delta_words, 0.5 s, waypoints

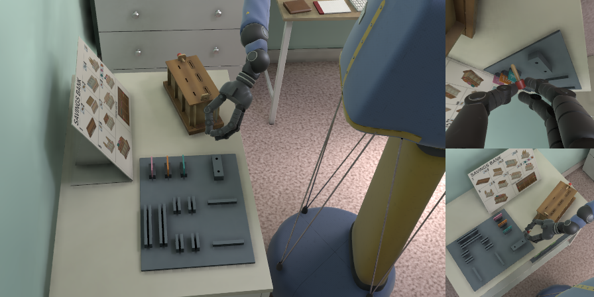R 43 1195 1206, -50 63 -60, 80 7 -59, 4, tips 0 -14 176, 15 17 178, -15 8 175. Camera 2110, 4 73 69, 100 -6 0

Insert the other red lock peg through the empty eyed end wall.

R left 8 up 8 away 30 tipaway 22 ccw 9 tipleft 1 close 4t500505498i500490496m500502501
